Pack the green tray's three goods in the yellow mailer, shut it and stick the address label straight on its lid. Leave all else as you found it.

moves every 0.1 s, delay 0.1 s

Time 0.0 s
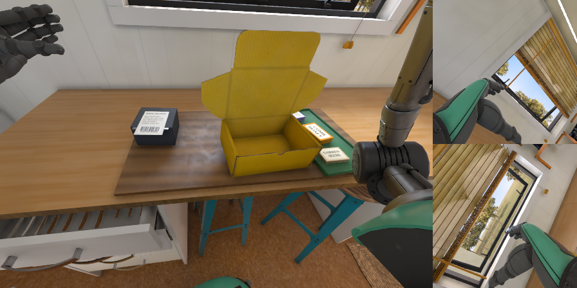C544 R542478360429489569569507572096t515488623i521606624m504606625r487607622l472604602e591560300 L425516336586489550551532420096t515512623i521394624m504394625r487393622l472396602e420592238 E480536

hold
B499498499
B496492497
B493484494
R505500499 B489477491
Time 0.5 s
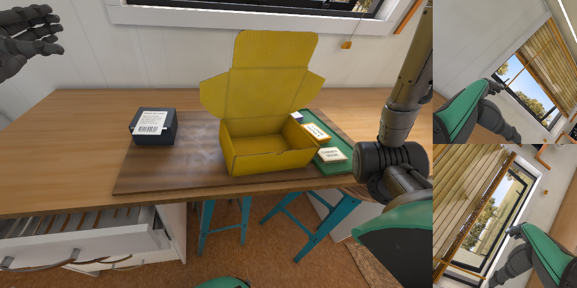C544 R542478360429490569569507572096t515488623i521606624m504606625r487607622l472604602e591560300 L425517336586489550551532420096t515512623i521394624m504394625r487393622l472396602e420592238 E480536

B486470488
B483464486
B481460485
B479458484
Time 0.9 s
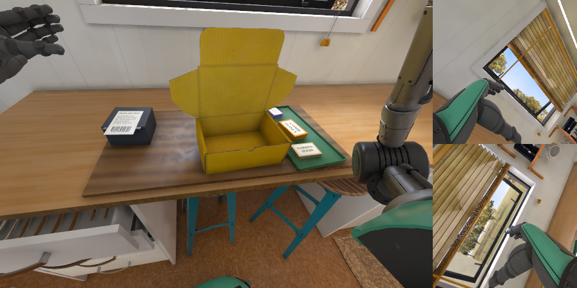C544 R542478360429489569569507572096t515488623i521606624m504606625r487607622l472604602e588560301 L425517336586489550551532420096t515512623i521394624m504394625r487393622l472396602e418592237 E480536

L501499499 B478456483
B478455482
B479456483
B480458484
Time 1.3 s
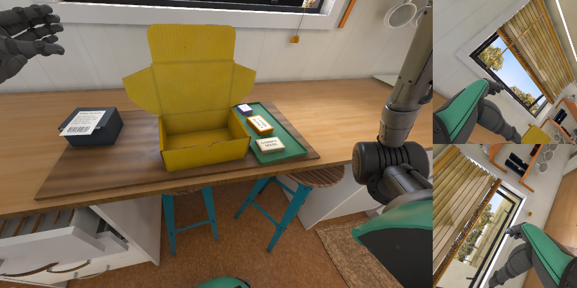C544 R542478360429489569569507572096t515488623i521606624m504606625r487607622l472604602e588560301 L425517336586489550551533420096t515512623i521394624m504394625r487393622l472396602e417592237 E480536

B482462485
B484467487
B487473489
B490480492
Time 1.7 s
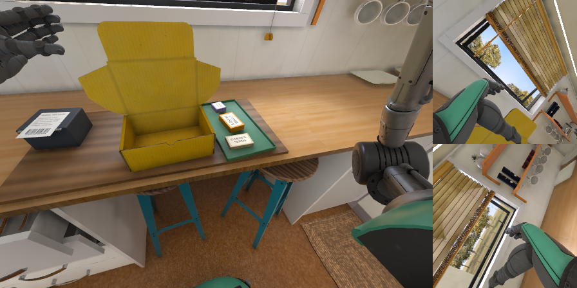C544 R542478360429489569569507572096t515488623i521606624m504606625r487607622l472604602e588560301 L425516336586489550551533420096t515512623i521394624m504394625r487393622l472396602e418592238 E480536

B494487495
hold
hold
hold
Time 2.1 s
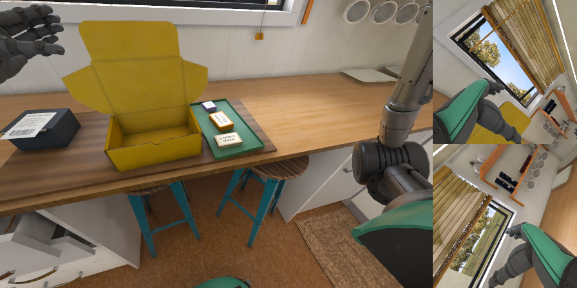C544 R542478360429489569569507572096t515488623i521606624m504606625r487607622l472604602e590560300 L425516336586489550551533420096t515512623i521394624m504394625r487393622l472396602e419592238 E480536

hold
hold
hold
hold
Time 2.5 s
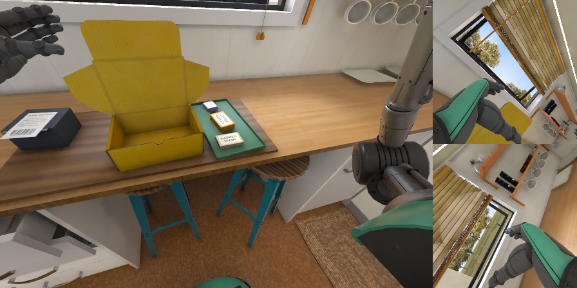C544 R542478360429489569569507572096t515488623i521606624m504606625r487607622l472604602e591560300 L425517336586489550551533420096t515512623i521394624m504394625r487393622l472396602e420592238 E480536

hold
hold
hold
E502499
E518487
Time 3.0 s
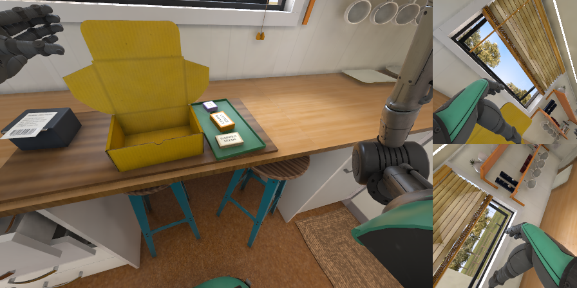C544 R542478360429489569569507572096t515488623i521606624m504606625r487607622l472604602e591560300 L425517336586489550551532420096t515512623i521394624m504394625r487393622l472396602e420592238 E480536

E545469
E568453
E574449
E557461
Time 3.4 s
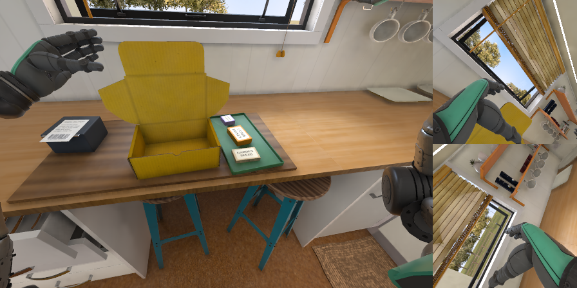C538 R561480351440489579579507561096t515488623i521606624m504606625r487607622l472604602e601562285 L442519344592489538539532414096t515512623i521394624m504394625r487393622l472396602e423594248 E489530

hold
hold
hold
hold
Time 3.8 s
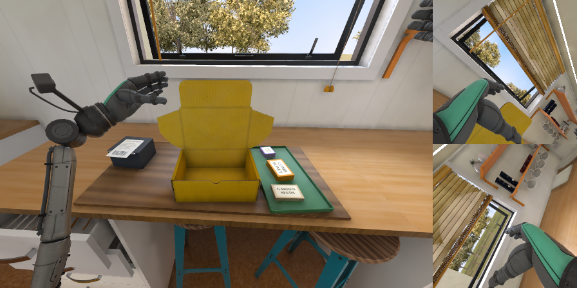C531 R584484337456489589589507545096t515488623i521606624m504606625r487607622l472604602e611565265 L466522353598489519522532408096t515512623i521394624m504394625r487393622l472396602e429597262 E500523

hold
hold
R498508501502494494500t500501500i500499500m500499500r500499500l500499500 L495504499503496506500t500499500i500501500m500501500r500501500l500501500
R497516502504489489500t500506501i500494501m500493500r500493500l500495503 L490509499505492513500t500497501i500502501r500504500l500503502
R497520501505487487500t500509501i500492501m500488500r500489500l500492504 L489510499506490516500t500482504i500510503m500507501l500502501
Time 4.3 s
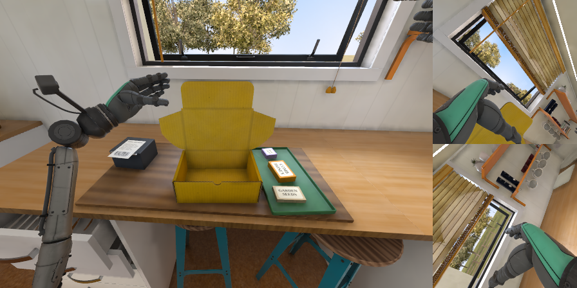C531 R584485336453490588588503548096t515488623i521605624m504606625r487606622l472604602e611568262 L466523353597492521522535409096t515512623i521395624m504394625r487393622l472396602e428597262 E500522

R496519501505487486500t500508501i500493501m500495500r500495500 L489509499506490516500t500498501i500502501m500503500
R496519501505487486500t500505500i500495500m500495500r500495500l500499501 L487508500506491515500
R496519501505487486500t500509501i500495501m500498500l500499501 L487507501506491515500
R496520502505487486500t500501500i500499500m500498500r500498500 L487506502506490515500
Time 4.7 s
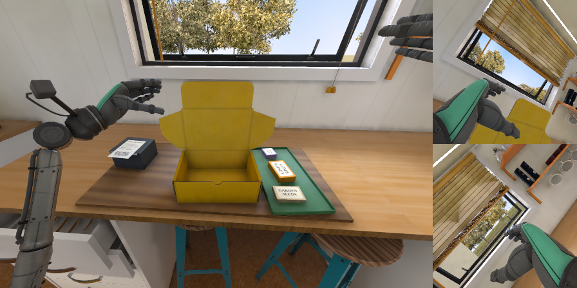C531 R582494337435496576575482563084t515498624i521596626m504597625r488598622l472597606e610579253 L460528353593513535525548416092t515506625i521399626m504398626r488397622l473400605e421597259 E500522

R496519502505487487500m500499500r500499500 L487505502506490515500
R495519501505487487500 L486504503506490515500
R495518501505487486500 L486504504506491516500
R496518501505487486500 L488504506507491516500
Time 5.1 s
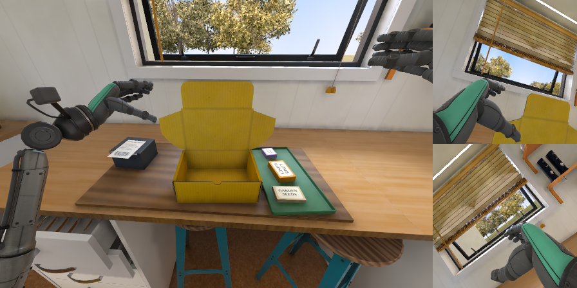C531 R580503337422505562557464574080t515499624i521595626m504595625r488595622l472596607e610583246 L454531355582529550525561425096t515508624i521398625m504397625r487397622l473401605e416596256 E500522

R495518501505487486500 L490503507507490515500
R495518502505487486500 L492504508506490515500
R495518502505486486500 L493504509506490515500
R495518501505486486500 L494503511506490515500
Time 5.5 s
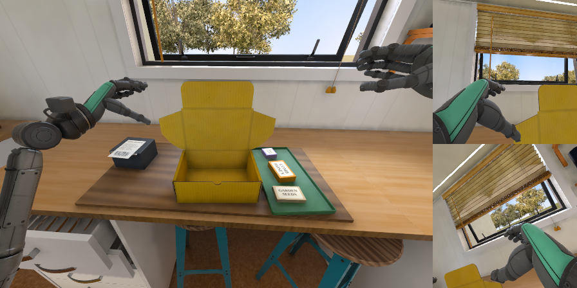C531 R578512337414518547533449579081t515499624i521595626m504595625r488595622l472596607e611584245 L449533358565541564519573434096t515508624i521398625m504397625r487397622l473401605e412594255 E500522

R495518501506487486500 L495503512506491515500
R495518501506487486500 L496504513506491515500
R495518502505487486500 L498504513506490516500
R494518502505487486500 L499503514506490515500
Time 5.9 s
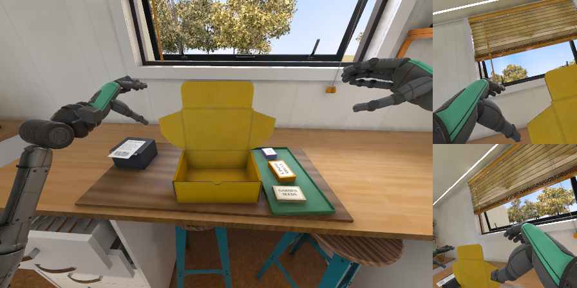C531 R575520337411533532506439579081t515499624i521595626m504595625r488595622l472596607e609584249 L446535364545548576510582443096t515508624i521398625m504397625r487397622l473401605e411593256 E500522

R495518501505488486500 L500504515506490515500
R495518501505488487500 L500504516506490515500
R494518501505487487500 L500504515506491514500
R494518502505487486500 L500503509504495509500
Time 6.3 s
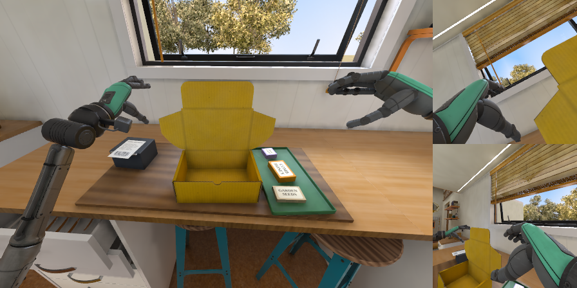C531 R573529337415549518478435573081t515499624i521595626m504595625r488595622l472596607e609580254 L444537371521548585498587451096t515508624i521398625m504397625r487397622l473401605e414593259 E500522

R494518502505488486500
R494517501505488486500
R494517501505487486500
R494518501505487486500
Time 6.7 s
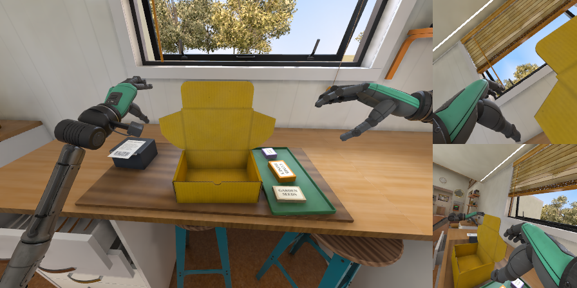C531 R570538338424565507452437561081t515499624i521595626m504595625r488595622l472596607e608576260 L444538373513547587493588454096t515508624i521398625m504397625r487397622l473401605e415593260 E500522

R494519502505488487500
R493518502505488487500
R493518501505488486500
R493518501505487486500
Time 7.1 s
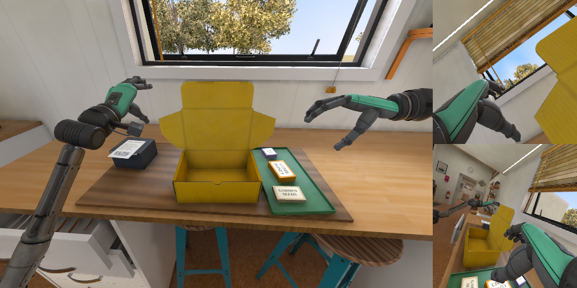C531 R568547338438579498429445545081t515499624i521595626m504595625r488595622l472596607e607572265 L444538373514547587493588454096t515508624i521398625m504397625r487397622l473401605e415593260 E500522

R493518501505487486500
R493518501504488487500
R493518501504488487500e500489506
R492518500505487486500e505485503
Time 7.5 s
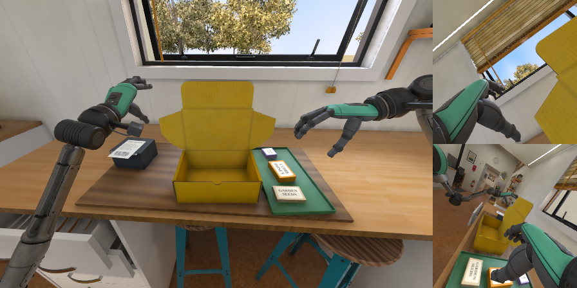C531 R565556338457590494412459526081t515499624i521595626m504595625r488595622l472596607e604568270 L444538373514547587493588454096t515508624i521398625m504397625r487397622l473401605e415593260 E500522

R493519500505487486500e505485502
R492519500505488487500e502488503
R492520501505488487500e501489504
R492522502505487487500e497493506
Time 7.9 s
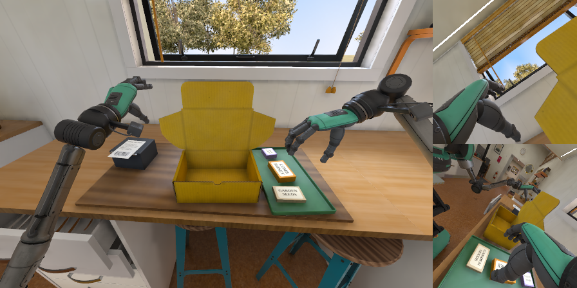C531 R563565338477597495403478506081t515499624i521595626m504595625r488595622l472596607e606562271 L444538373514547587493588454096t515508624i521398625m504397625r487397622l473401605e415593260 E500522

R492526505505488487500e493498508
R492532512504491490500
R494535516502495494500
R497522511501498498500
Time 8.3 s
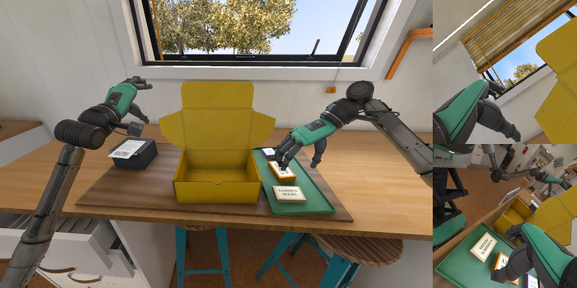C531 R560576341496600499401496487081t515499624i521595626m504595625r488595622l472596607e603561275 L444538373514547587493588454096t515508624i521398625m504397625r487397622l473401605e415593260 E500522

R499507504
hold
R500499499500500500500
R500500501
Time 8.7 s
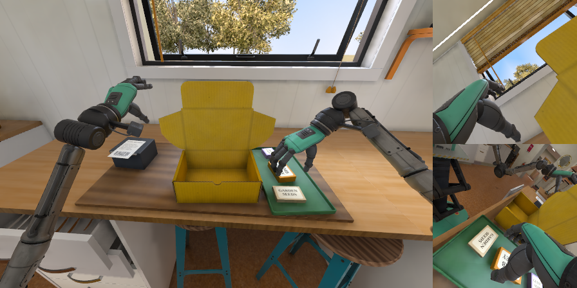C531 R559582344498600500401498485081t515499624i521595626m504595625r488595622l472596607e601562276 L444538373514547587493588454096t515508624i521398625m504397625r487397622l473401605e415593260 E500522

R499505506
R499509511
R499510513
R498510513
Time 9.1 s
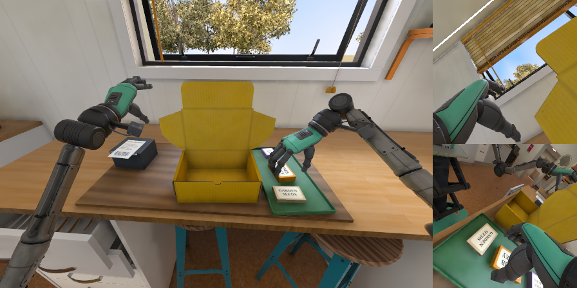C531 R559585346498600499401498485081t515499624i521595626m504595625r488595622l472596607e599562277 L444538373514547587493588454096t515508624i521398625m504397625r487397622l473401605e415593260 E500522

R499509511
R499508510
R498508509
R498508509
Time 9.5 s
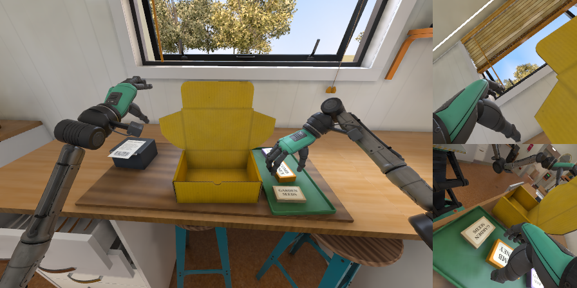C531 R559589351498600499401498485081t515499624i521595626m504595625r488595622l472596607e595561280 L444538373514547587493588454096t515508624i521398625m504397625r487397622l473401605e415593260 E500522

R499508509
R499507508
R499506506
R499504504
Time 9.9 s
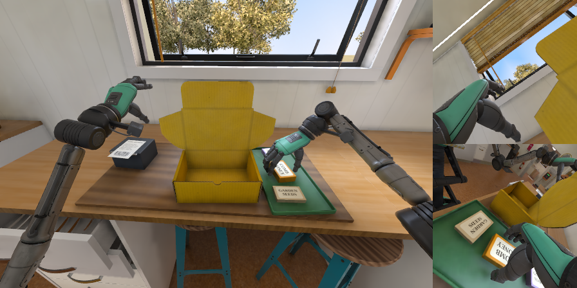C531 R558593355499600499401498485081t515499624i521595626m504595625r488595622l472596607e591560283 L444538373514547587493588454096t515508624i521398625m504397625r487397622l473401605e415593260 E500522

hold
R500500500
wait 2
Rt500505500i500495500m500494500r500495500l500497501
Rt500511500i500490500m500489500r500489500l501492503
